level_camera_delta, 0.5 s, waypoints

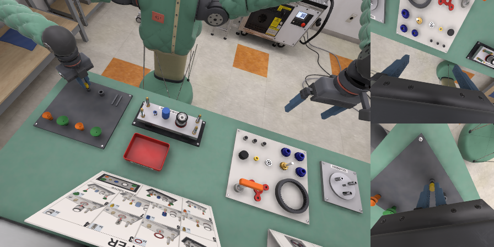R -340 631 470, 0 100 0, 63 0 78, 14. L 433 405 266, 0 100 0, -99 0 14, 110. Base. Camera 678, 12 89 44, 99 -13 0

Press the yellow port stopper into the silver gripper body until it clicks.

R520450490500464500493 L500500500500500500500 B500500500
